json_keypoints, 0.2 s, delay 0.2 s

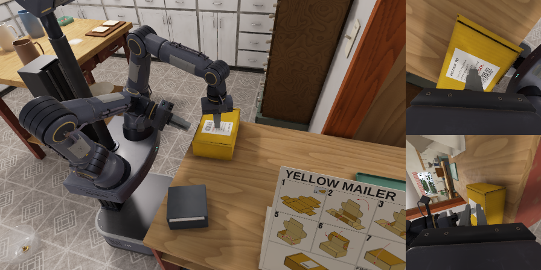R 390 -34 131, 90 2 -44, -44 1 -90, 12. L 491 35 96, 0 0 -100, -95 -32 0, 0. Base. Camera 623 -637 710, -20 69 -70, 97 23 -5
{"right": {"points": [281.9, -36.2, 183.3, 396.8, -34.2, 145.1, 382.7, -33.8, 116.3]}, "left": {"points": [491.5, 35.1, 215.9, 481.6, 31.6, 95.9, 500.6, 38.1, 95.8]}, "base": [0.0, 0.0, 0.000]}

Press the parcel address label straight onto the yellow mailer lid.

{"right": {"points": [281.5, -35.9, 182.9, 396.4, -34.0, 144.6, 382.3, -33.6, 115.8]}, "left": {"points": [490.5, 35.1, 206.1, 480.5, 31.7, 86.1, 499.5, 38.2, 86.0]}}
